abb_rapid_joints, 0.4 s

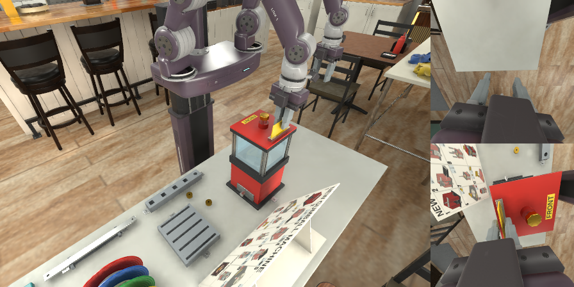R joints -16 27 18 99 1 38 107, 431 -78 365, -4 0 -100, -100 2 4, 17. L joints 23 7 35 107 0 31 -126, 356 314 372, 0 0 -100, -97 22 0, 50. Torso joints 881. Base. Camera 721 -618 772, -57 51 -64, 68 73 -2
T_ROB_R: MoveAbsJ [-16.3,26.8,18.2,99.3,0.9,38.2,106.8], vmax, fine, tool0;
T_ROB_R: g_MoveTo 16.8;
T_ROB_L: MoveAbsJ [23.1,7.0,35.1,107.2,0.4,30.8,-126.3], vmax, fine, tool0;
T_ROB_L: g_MoveTo 50.4;
Set_torso [880.6];
Set_base [0.0,0.0,0.0];

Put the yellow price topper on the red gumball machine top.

T_ROB_R: MoveAbsJ [-11.5,15.2,18.2,108.7,-0.2,40.1,102.8], vmax, fine, tool0;
T_ROB_R: g_MoveTo 43.9;
T_ROB_L: MoveAbsJ [23.0,6.9,35.2,107.3,0.4,30.8,-126.3], vmax, fine, tool0;
Set_base [0.1,-0.2,0.0];
